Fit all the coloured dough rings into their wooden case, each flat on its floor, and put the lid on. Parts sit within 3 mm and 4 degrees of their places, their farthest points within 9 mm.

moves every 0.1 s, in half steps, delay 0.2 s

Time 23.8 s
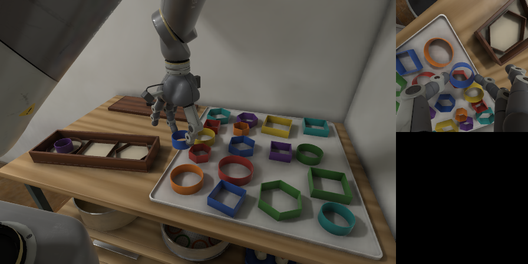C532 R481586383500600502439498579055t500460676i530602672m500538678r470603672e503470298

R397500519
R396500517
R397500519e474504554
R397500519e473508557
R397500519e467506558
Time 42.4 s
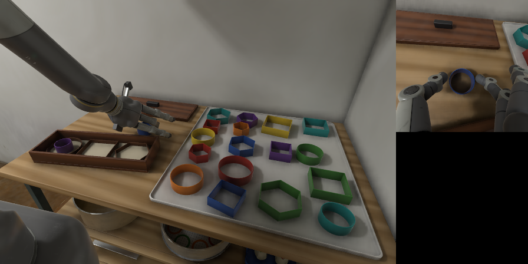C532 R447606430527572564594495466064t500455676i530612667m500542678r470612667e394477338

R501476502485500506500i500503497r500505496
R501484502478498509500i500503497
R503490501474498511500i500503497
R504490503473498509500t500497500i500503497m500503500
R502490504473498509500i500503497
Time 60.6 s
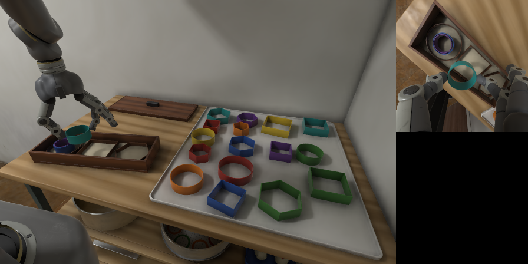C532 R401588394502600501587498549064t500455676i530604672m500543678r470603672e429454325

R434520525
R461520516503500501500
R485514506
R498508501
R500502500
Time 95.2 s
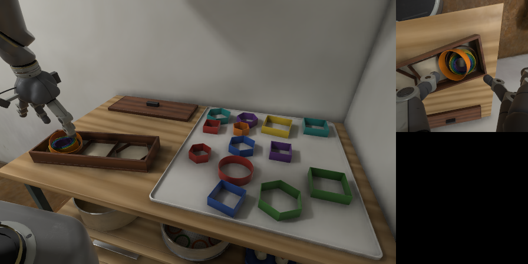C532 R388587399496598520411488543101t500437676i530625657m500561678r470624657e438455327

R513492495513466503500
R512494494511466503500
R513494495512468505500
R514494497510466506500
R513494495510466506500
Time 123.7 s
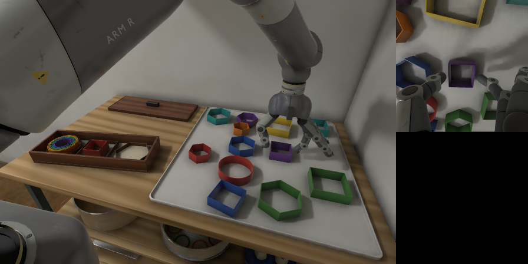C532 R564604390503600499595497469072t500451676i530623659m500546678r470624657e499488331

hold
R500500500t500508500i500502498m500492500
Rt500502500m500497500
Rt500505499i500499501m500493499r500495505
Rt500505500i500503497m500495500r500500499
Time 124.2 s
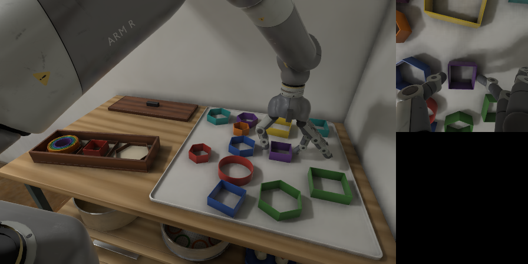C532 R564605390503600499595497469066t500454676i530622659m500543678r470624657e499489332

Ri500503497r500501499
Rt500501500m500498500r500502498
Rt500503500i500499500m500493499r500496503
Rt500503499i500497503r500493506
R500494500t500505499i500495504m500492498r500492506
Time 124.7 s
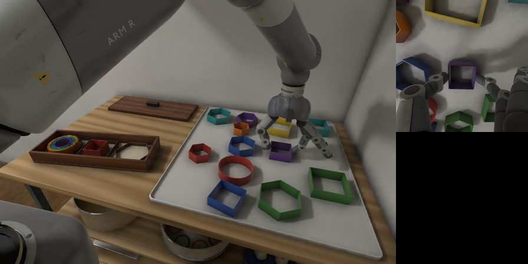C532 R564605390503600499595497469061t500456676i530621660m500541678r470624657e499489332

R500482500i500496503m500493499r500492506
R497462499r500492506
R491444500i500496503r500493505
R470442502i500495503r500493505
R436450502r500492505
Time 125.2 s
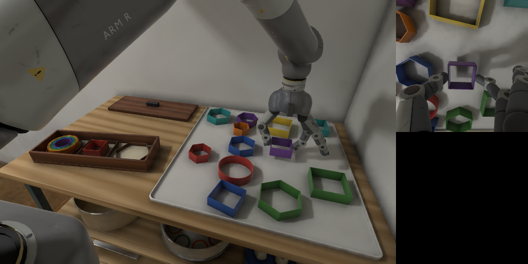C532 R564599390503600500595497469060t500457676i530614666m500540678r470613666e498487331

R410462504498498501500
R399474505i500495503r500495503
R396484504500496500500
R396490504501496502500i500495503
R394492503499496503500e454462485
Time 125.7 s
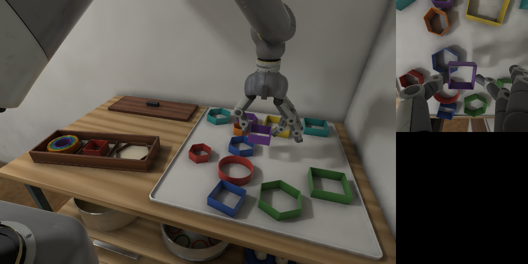C532 R543589391503600499595497470060t500457676i530608670m500540678r470604672e485472328

R395494505498496501500e455466487
R396494504498496501500i500498501
R395496505498496501500
R396498504500496500500
R396498504501496502500
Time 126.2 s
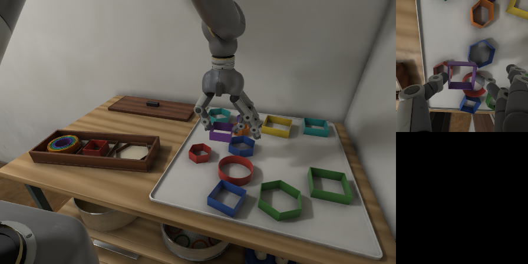C532 R514587392503600500597497474060t500457676i530604672m500540678r470603672e471461324

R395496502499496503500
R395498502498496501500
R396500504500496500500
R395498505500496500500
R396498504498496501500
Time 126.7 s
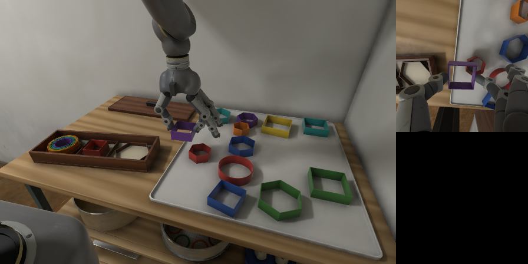C532 R485586393503600500597497478060t500457676i530603672m500540678r470603672e458455322

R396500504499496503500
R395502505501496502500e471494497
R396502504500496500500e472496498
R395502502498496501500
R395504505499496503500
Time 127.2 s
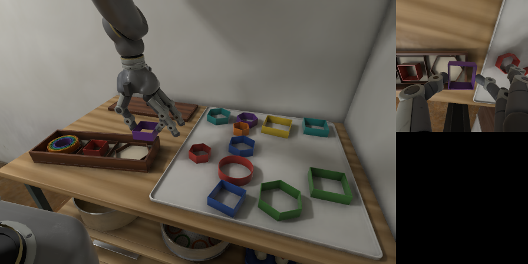C532 R453586394503600500598497482060t500457676i530603672m500540678r470603672e446452321

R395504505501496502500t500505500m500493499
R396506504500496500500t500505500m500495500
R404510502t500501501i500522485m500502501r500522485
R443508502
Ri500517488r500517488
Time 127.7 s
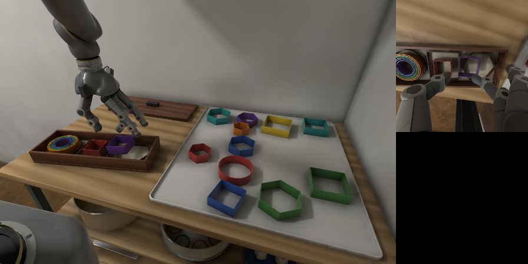C532 R424588395503600499599497485046t500463675i530606671m500532677r470606671e436453324

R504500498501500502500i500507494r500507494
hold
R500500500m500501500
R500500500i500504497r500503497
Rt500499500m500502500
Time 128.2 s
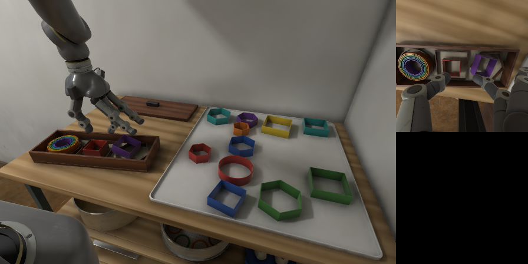C532 R422589395503600500599497485051t500461676i530621660m500535678r470622660e435453324

R502494499500498500500t500491500i500504496m500510500
R502484499502494499500t500489500i500501499m500511500
R504480498506488499500m500510500
R505480497509480500500
R510482497511472499500
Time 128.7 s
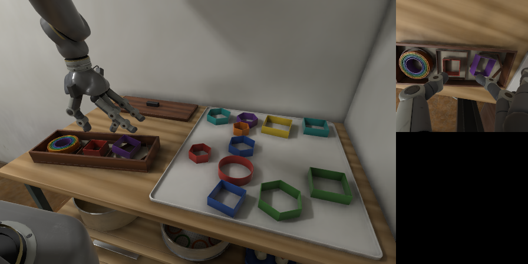C532 R423587395503600501599497488066t500454676i530625656m500544678r470622659e436452323

R516484496512468501500
R521486496513468503500
R522488495513468503500
R522492495513468503500
R522494495513466503500
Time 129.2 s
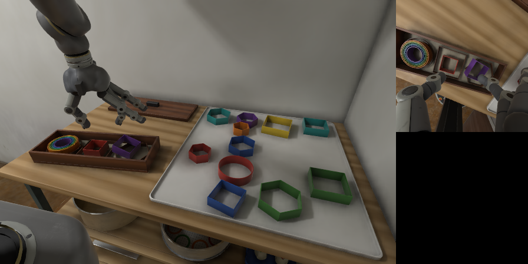C532 R427582394500599513599498516073t500451676i530625657m500547678r470622659e438448314

R523496497512466505500
R525496496512468505500
R525498496512468505500
R525498496511468508500
R525500496509468509500
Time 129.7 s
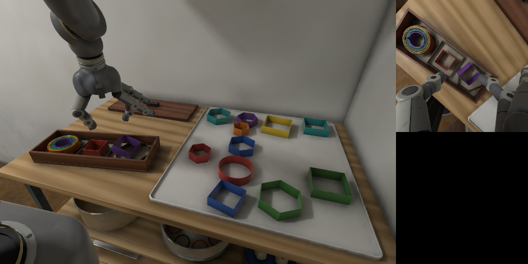C532 R433581394490597524587497549073t500451676i530625657m500547678r470622659e445445306

R525500496509466509500
R525500496509466509500
R525502496509468509500
R526504498510468511500
R524504499508466512500
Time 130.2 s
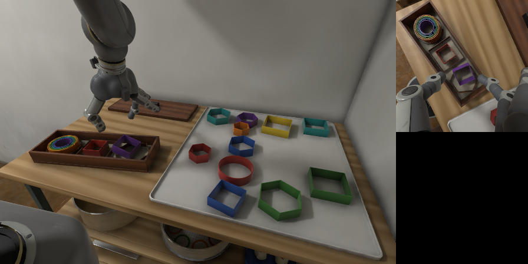C532 R439580393476593526570498571073t500451676i530625657m500547678r470622659e454446304

R521508498508468512500e570524505
R520512499505472511500e567526508
R514518497504480507500e553524511
R506520499502488504500
R502516499501494502500
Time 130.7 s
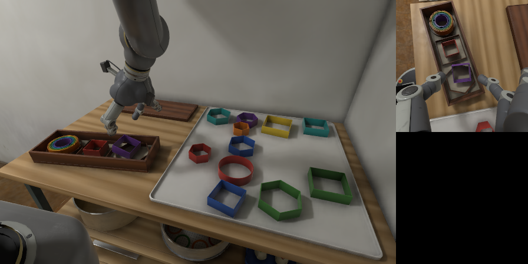C532 R445583392460589524547498588073t500451676i530625657m500547678r470622659e471451305

R500506500
hold
hold
R500496500497504499500t500498500m500501500
R500494500496510497500
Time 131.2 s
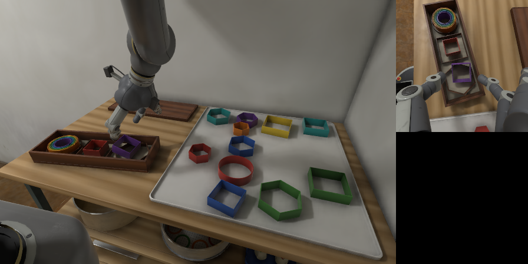C532 R445585392458588523544498590073t500451676i530625657m500547678r470622659e476454307

R499494498494518496500
R497500495491524496500
R496504497488528495500
R496506497488532495500
R498506496488534495500
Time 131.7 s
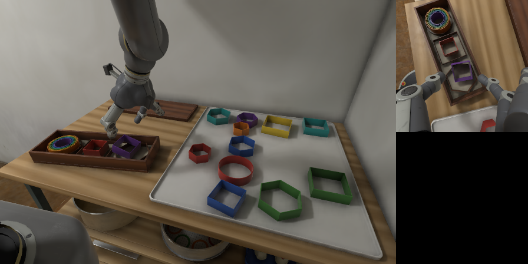C532 R445585391464590523557502582075t500449676i530625657m500548678r470622659e470452307

R498506496487534497500
R499508498486534498500
R499508498486534498500
R498508496486532498500
R498508496487532500500
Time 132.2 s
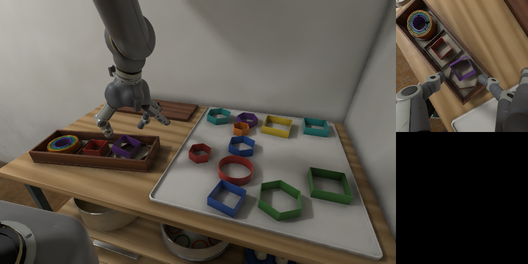C532 R445587391474594522581509558075t500449676i530625657m500548678r470622659e461449309

R499508498487532500500
R499506498487534502500
R497506499486534503500
R499508498487532505500
R500510500488532504500
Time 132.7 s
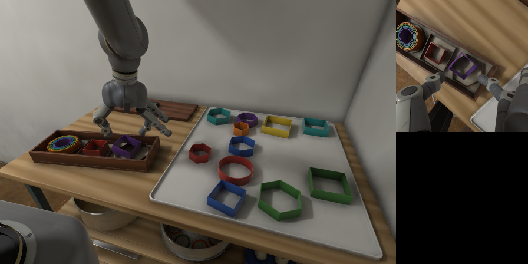C532 R444589390479596517595516528075t500449676i530625657m500548678r470622659e455449312

R499508498489532505500
R499508498489530505500
R502508499489528505500
R500508500494520505500
R500506500497510504500
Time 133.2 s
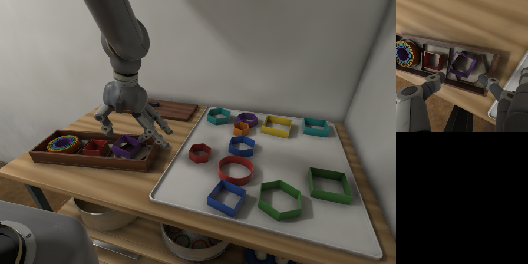C532 R444591390478597512597522496075t500449676i530625657m500548678r470622659e453450316

R500504500498504501500
hold
hold
hold
R497510499t500501500m500499500r500502498
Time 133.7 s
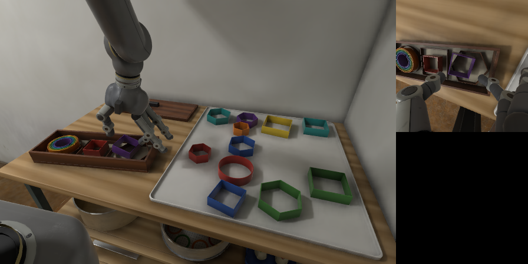C532 R444593390477597511596524488075t500449676i530625657m500548678r470622659e453451317

R496522500t500504500i500497503m500494500r500501499
R494532501t500501500i500499500m500499500r500503498
R494534501t500501500r500504496
R493530499i500501499r500503497
R494522501i500503497
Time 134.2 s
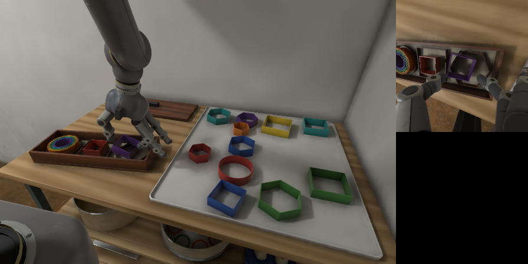C532 R443598390477597511596524488071t500451676i530623659m500545678r470622659e454453320

R496512502i500503497
Ri500505496
hold
Rt500504500i500505496m500496500
Rt500505500m500495500
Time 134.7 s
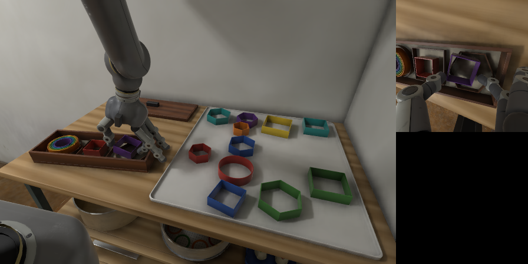C532 R442602390477597511596524488072t500451676i530622659m500547678r470624657e455455324

hold
Rt500505500m500495500
Rt500505500m500495500
Rt500501500m500499500
Rt500503499i500497502m500494499r500497503
Rt500504499i500493506m500493499r500493506
Rt500505499i500493506m500492499
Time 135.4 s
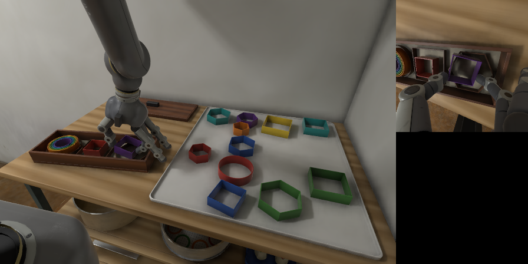C532 R442602390477597511596524488063t500456676i530625657m500542678r470624657e455455324

Ri500492506r500492506
R499498498i500492506r500492506
R500488500i500492506r500492506
R500474500i500492505r500492505
R500456500i500493504r500494504
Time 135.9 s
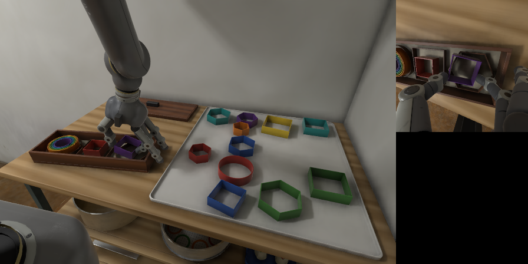C532 R442602390477597511596524488062t500456676i530615665m500541678r470615665e455455324

R496444500
R474436502495494491500i500495503r500495503
R448440504491488482500
R419466508490482476500e446494496
R403496507489480474500
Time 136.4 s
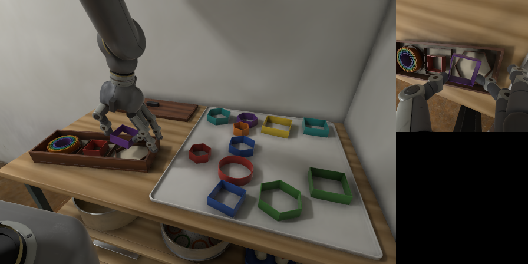C532 R438587390481598509598520491062t500456676i530605671m500541678r470606671e445449315

R409520506492482475500
R422534506494486479500
R454536501496492488500
R485530501500496496500
R500514500
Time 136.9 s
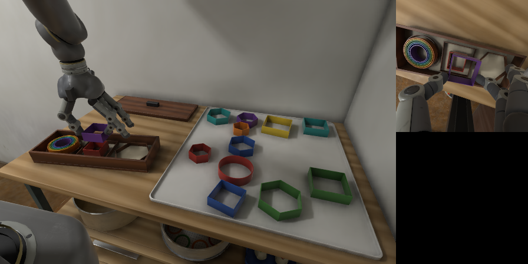C532 R418589391501600500600499504062t500456676i530603673m500541678r470603672e434452321

hold
R500500500
hold
R500500500
R498502501
R496504500503500501500
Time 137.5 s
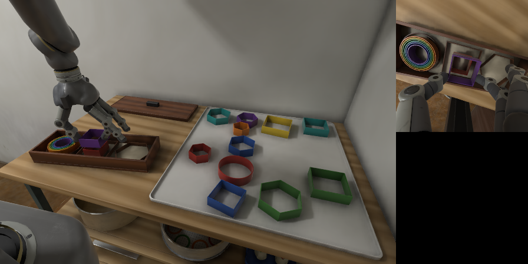C532 R416593392503600500600497506062t500456676i530603673m500541678r470603672e432454324

R496506500505500502500
R495506498505500502500
R495508498505500502500
R496508500
R497508499
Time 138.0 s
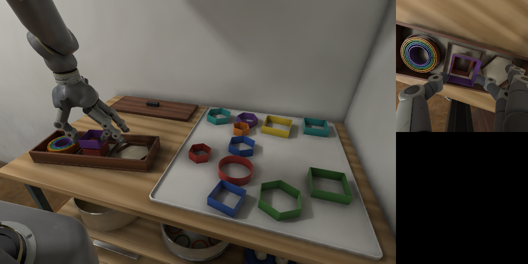C532 R414594392502600503600498506062t500456676i530603673m500541678r470603672e432453324

R500510500501502502500
R500514500
R502518499500500500500
R499524498
R499528498
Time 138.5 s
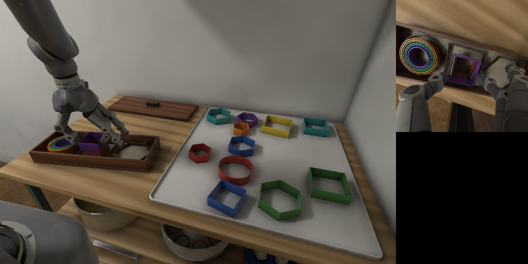C532 R414598392501600505600499505062t500456676i530603673m500541678r470603672e431455326

R500524500
R500518500
R500510500
hold
hold
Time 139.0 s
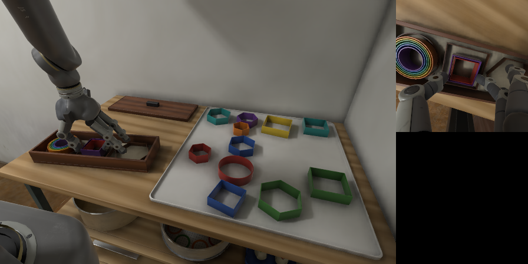C532 R414604392501600505600499505062t500456676i530603673m500541678r470603672e430457330

Rt500504500m500494499
Rt500501500m500498500
Rt500499500m500501500
Rt500498500m500502500
Rt500496500m500503500
Rm500503500
Ri500501499r500501499
Rm500502500
R500498500
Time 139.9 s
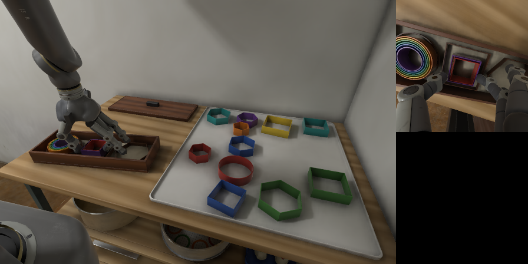C532 R414604392501600505600499505068t500453676i530603673m500544678r470603672e430457330

R500488500
R502474499t500496500i500508496m500504500r500507496
R509454495t500494500i500514491m500506500r500512492
R521442489500502500500i500516489r500514491
R549448477500506500500i500513490r500513490
R577464465497512499500i500509493r500510493
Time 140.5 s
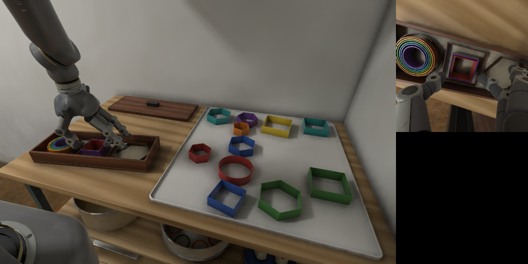C532 R414598391501600505600499505075t500450676i530610668m500548678r470609668e431454325

R592478460497516499500r500506495
R593486459497518499500i500502498
R593492459497518499500i500501499
R593496459497518499500r500501499
R595496458497518499500
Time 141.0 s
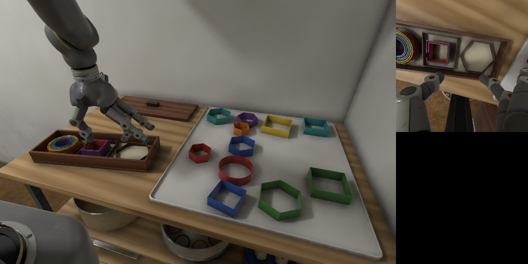C532 R434589382502600504600499494081t500447676i530624658m500551678r470624658e438447312

R594498456497518499500
R595498458497518499500
R595500458497520499500
R593502459499520498500
R593502457499518498500
